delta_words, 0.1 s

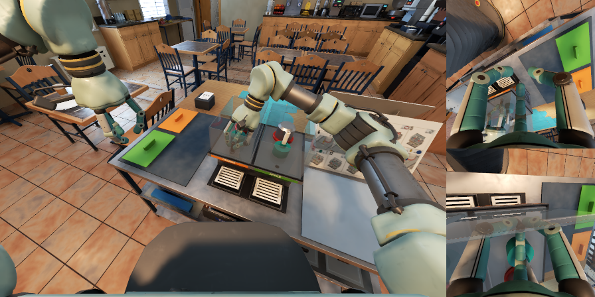R 37 383 394, -36 92 -16, -60 -9 80, 10, tips 0 -14 146, 11 5 146, -11 5 146. L -253 252 301, 0 100 1, -93 0 37, 30, tips 0 23 147, 20 -11 147, -20 -12 147. Base. Camera 616, 0 72 69, 100 0 0

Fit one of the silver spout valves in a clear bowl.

R left 1 down 6 close 10t499512494i491492495m511491493 L right 0 close 1t500500500i500500500m500500500 B500500500
